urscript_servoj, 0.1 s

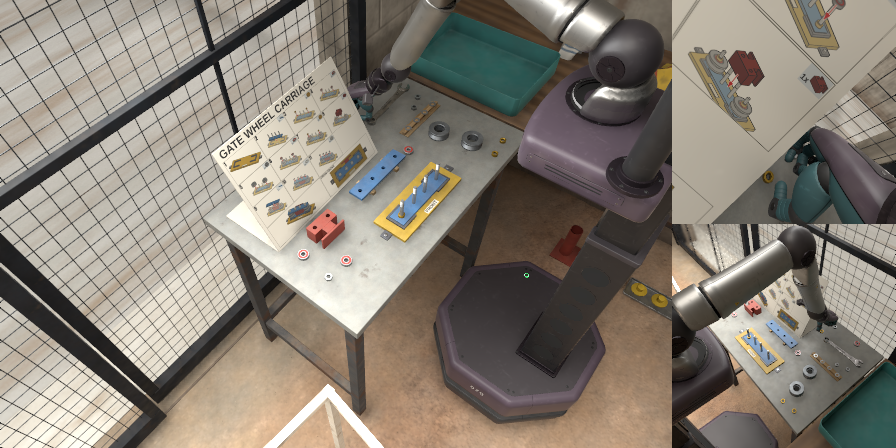R joints 4 78 6 78 -16 -12 2, 658 36 843, 0 0 -100, 98 18 0, 16, tips 17 25 106, 17 69 108, 6 44 74, -10 40 66, -21 39 60. Torso joints 880. Base. Camera -74 897 1883, 41 -42 -81, -76 -65 -6
servoj([0.0678, 1.3610, 0.0968, 1.3580, -0.2785, -0.2175, 0.0346])
rq_move(213)
set_thumb([0.017, 0.025, 0.106])
set_index([0.017, 0.069, 0.108])
set_middle([0.006, 0.044, 0.074])
set_ring([-0.010, 0.040, 0.066])
set_little([-0.021, 0.039, 0.060])
set_torso([0.880])
set_base([0.000, 0.000, 0.0000])

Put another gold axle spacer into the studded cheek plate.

servoj([0.0538, 1.4259, 0.0852, 1.3001, -0.2638, -0.2257, 0.0375])
